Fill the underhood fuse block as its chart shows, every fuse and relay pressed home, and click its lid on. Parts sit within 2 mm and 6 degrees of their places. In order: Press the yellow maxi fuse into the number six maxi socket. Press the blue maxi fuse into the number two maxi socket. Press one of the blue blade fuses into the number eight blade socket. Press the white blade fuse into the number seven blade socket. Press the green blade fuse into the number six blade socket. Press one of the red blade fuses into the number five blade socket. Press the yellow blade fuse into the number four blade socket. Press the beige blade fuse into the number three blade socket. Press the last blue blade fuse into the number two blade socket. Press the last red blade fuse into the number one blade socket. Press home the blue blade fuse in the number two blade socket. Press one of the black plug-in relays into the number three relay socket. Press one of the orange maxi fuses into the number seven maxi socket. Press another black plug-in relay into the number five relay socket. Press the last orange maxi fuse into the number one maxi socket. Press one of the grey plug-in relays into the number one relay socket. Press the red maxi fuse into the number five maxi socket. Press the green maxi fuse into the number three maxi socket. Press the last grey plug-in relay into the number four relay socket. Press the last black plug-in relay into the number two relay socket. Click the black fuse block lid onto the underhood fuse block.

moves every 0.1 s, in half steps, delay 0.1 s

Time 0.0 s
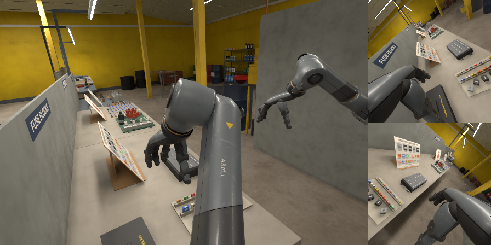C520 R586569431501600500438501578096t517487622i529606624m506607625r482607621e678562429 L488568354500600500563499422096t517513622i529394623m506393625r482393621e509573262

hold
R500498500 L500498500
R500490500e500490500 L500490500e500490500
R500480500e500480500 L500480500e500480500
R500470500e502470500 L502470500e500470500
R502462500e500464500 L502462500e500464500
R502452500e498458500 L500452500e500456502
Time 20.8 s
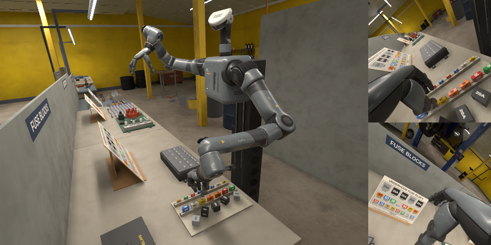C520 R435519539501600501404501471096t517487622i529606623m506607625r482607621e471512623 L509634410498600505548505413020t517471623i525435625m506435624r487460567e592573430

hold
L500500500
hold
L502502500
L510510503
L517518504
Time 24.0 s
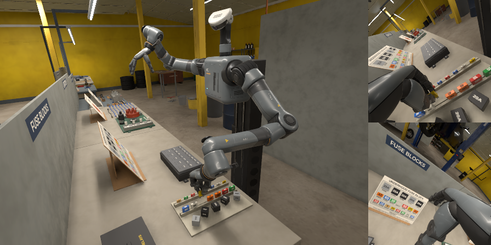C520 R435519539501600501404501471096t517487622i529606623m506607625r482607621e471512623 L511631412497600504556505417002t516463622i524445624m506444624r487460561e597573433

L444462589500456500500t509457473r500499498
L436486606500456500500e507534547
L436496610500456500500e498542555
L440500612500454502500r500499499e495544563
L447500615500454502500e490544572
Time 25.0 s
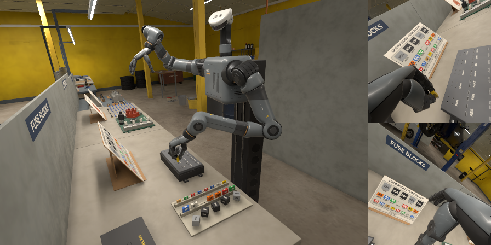C520 R435519539501600501404501471096t517487622i529606623m506607625r482607621e471513623 L484621466495600501599505485001t516463622i524445624m506444624r486457557e596591467

L476500624500454500500e470512524
L484500623500456500500e457514507
L488502620500456500500e440516503
L490508610500460502500e432516502
L493516593500466502500e432512502
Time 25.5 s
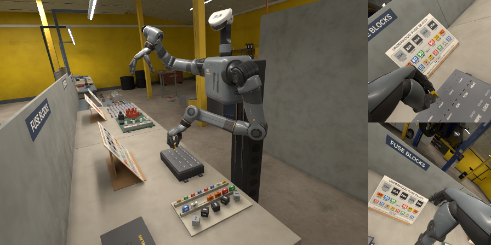C520 R435519539501600501404501471096t517487622i529606623m506607625r482607621e471513623 L478622500496600499596504526001t516463622i524445624m506444624r486457557e585595476

L497528565502474500500e446506500
L498534536502480500500e461502496
L502534514e476502487
L502528502e488500483
L500516496e495500489
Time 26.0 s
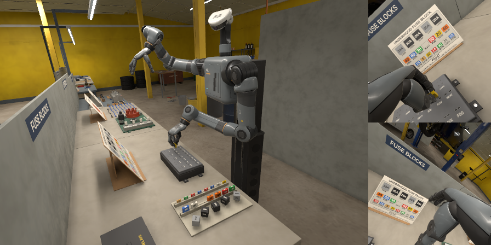C520 R435519539501600501404501471096t517487622i529606623m506607625r482607621e471513623 L477628515495600497588505547001t516463622i524445624m506444624r486457557e572597475

Le498500496
hold
L500500502500498500500
hold
L502500500t509457473m500523485
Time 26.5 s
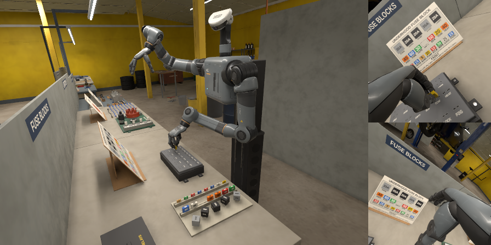C520 R435519539501600501404501471096t517487622i529606623m506607625r482607621e471513623 L477631515495600498588505547001t516463622i524445624m506444624r486457557e572597473

hold
hold
L496500496e491498489
L493502495500502500500e484498482
L493504495e484498480
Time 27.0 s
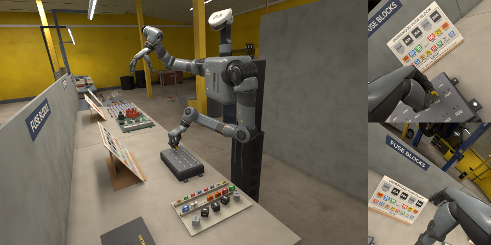C520 R435519539501600501404501471096t517487622i529606623m506607625r482607621e471513623 L477631515495600498588505548001t517463622i524445624m506444624r486457557e571597473

L496504496e486498483
L498502498e491498489
hold
hold
hold
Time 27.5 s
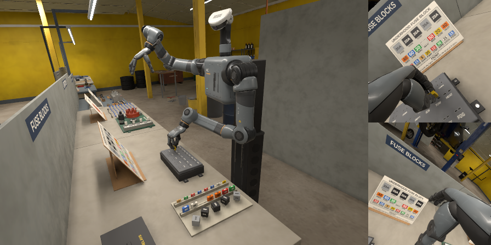C520 R435519539501600501404501471096t517487622i529606623m506607625r482607621e471513623 L476632514495600498588505547001t517463622i524445624m506445624r486457557e568596469

hold
L498502498
L498506498
L500510500
L502512500
L502512500
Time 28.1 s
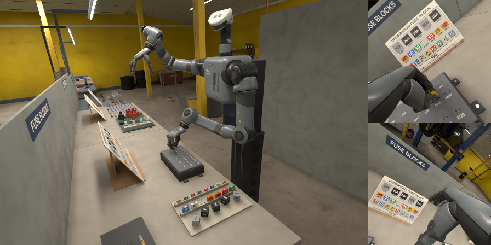C520 R435519539501600501404501471096t517487622i529606623m506607625r482607621e471513623 L475633514495600498588505547001t517463622i524445624m506445624r486457557e568596469

L500512500
L500516500
L500516500t510458474i498527486
L500518500
L500522498
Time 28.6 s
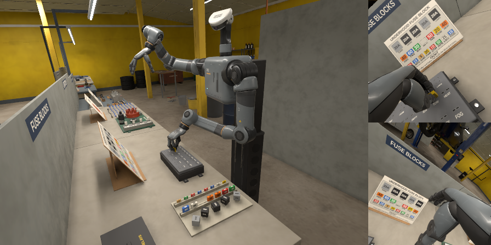C520 R436519539501600501404501471096t517487622i529606623m506607625r482607621e471513623 L475634514495600498588505547001t517463622i524445624m506445624r486457557e569596469

L500524498
L502528498
L500528500500500498500
L500530500t507456472i498525486m500521486
L498500500500500498500
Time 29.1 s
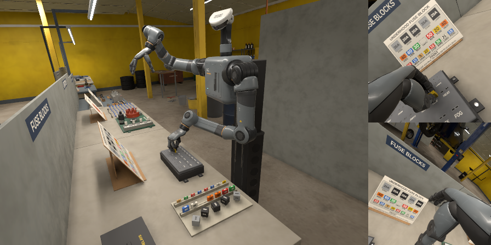C520 R436519539500600501404501471096t517487622i529606623m506607625r482607621e471513623 L475636514494600498588506547001t517463622i524445625m506445624r486457557e569596469

hold
hold
L500502500
hold
hold
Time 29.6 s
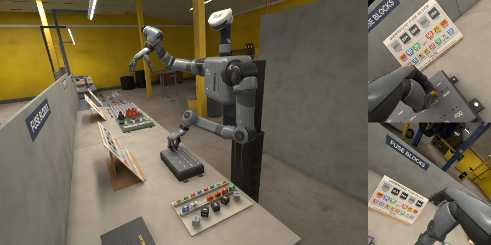C520 R435519539501600501404501471096t517487622i529606623m506607625r482607621e471513623 L475636514495600498588505547001t516463622i524445624m506444624r486457557e569596469

L500502500t505469485i499518492m500515492
L500500500t501492498i500504499m500504499
Lt500501500i500499500m500499500
L500498500t500501500i500499500m500499500
L500492500t500501499i500498499m500498499
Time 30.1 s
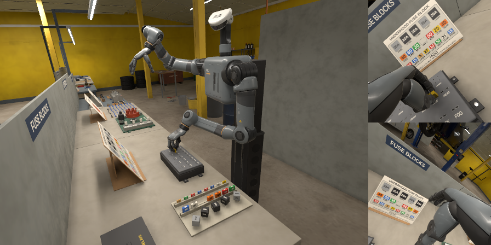C520 R435519539501600501404501471096t517487622i529606623m506607625r482607621e471513623 L475636514495600498588505547004t516464623i524443625m506443625r486457557e569596469

L500484500t500501499i500498499m500498499
L501474494t500506500i501492500m500493500r500501502
L502470484500496500500t500507501r500502506
L506472461500486498500t501505501i500495500r500503507
L511478438500476498500r500502506
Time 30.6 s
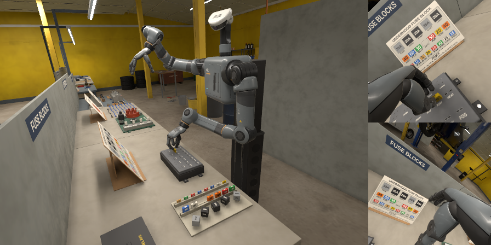C520 R435519539501600501404501471096t517487622i529606623m506607625r482607621e471513623 L476631512495600498588505548017t516470623i525436625m506437624r487458559e570596469

L514486410500464500500r500500504e526496485
L517492387500456500500r500499503e530494482
L518496375500452500500e533494486
L519500371498450500500e529496491
L519502371498450500500e521496494
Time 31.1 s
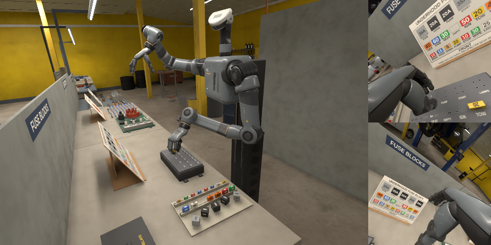C520 R435519539501600501404501471096t517487622i529606623m506607625r482607621e471512623 L479627491497600497570504571020t517472623i525435624m506435624r487460566e577595466

L519500371500448500500e514496496
L519500371500448500500e506498497
L519500371498450500500e496500496
L519500369498450498500e487502495
L517500369500448498500e477502493
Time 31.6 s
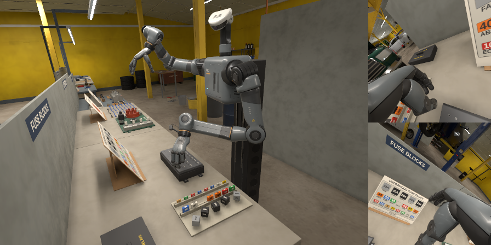C520 R435519539501600501404501471096t517487622i529606623m506607625r482607621e471513623 L485627452498600496526504596020t517472623i525435624m506435624r487459566e580594464

L517500371500448500500e471502489
L517500371498450500500e464500484
L519504371498450500500e457498479
L518510377498450500500e453496475
L513524402498458500500e457496479
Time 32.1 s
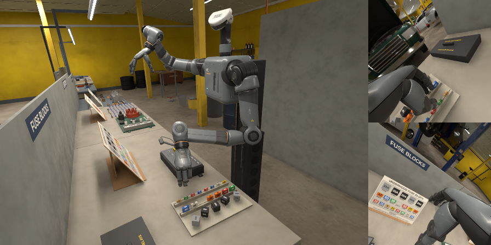C520 R435519539501600501404501471096t517487622i529606623m506607625r482607621e471512623 L491628417501600496479504598020t517472623i525435624m506435624r487459566e572595461

L508538431500466500500
L506544461500478500500
L500542486498488500500
L500526500498494500500
L500508502
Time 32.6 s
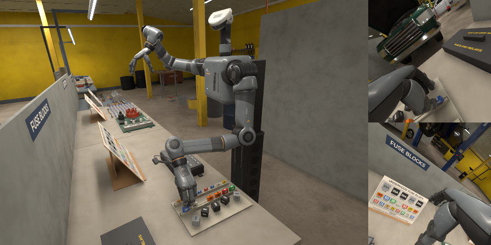C520 R435519539501600501404501471096t517487622i529606623m506607625r482607621e471512623 L493637401502600496454505589020t517472623i525435624m506435624r487459566e564594458

hold
hold
L498514500
L498526502
L500528504
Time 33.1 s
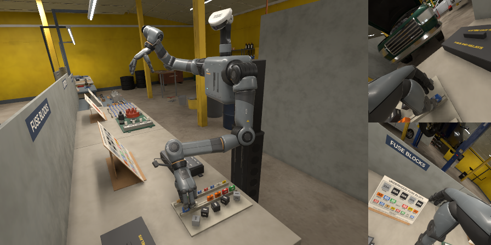C520 R435519539501600501404501471096t517487622i529606623m506607625r482607621e471512623 L493639401502600496453505588020t517472623i525435624m506435624r487459566e564594459

L500522502
L500512502
hold
hold
hold
L500502498t500496500i500503500m500505500
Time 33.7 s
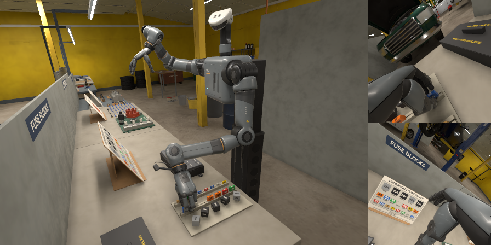C520 R435519539501600501404501471096t517487622i529606623m506607625r482607621e471512623 L493644402502600496453505588020t517472623i525435624m506435624r487459566e564594459

L500504498
Li500503500m500505500
Lt500497500i500504500m500505500
Lt500497500m500505500
Li500504500m500505500
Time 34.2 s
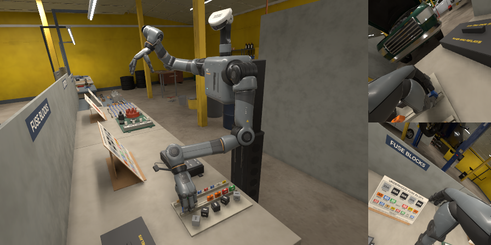C520 R435519539501600501404501471096t517487622i529606623m506607625r482607621e471512623 L493644401502600496453505588011t517468623i525439624m506441625r487459566e563594459

Lt500497501i500504501m500501500
Lt500501500i500504500
Li500505500
Lt501491497i500505498m500505497
Lt503471489i499514494m500514493r500500498
